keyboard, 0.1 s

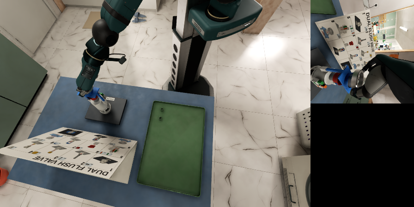R -311 470 285, -59 79 17, -27 0 -96, 34, tips 15 10 124, 15 76 125, 7 43 66. Base. Camera 1582, -7 91 40, 100 7 0

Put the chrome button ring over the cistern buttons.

> a2 w1 x14
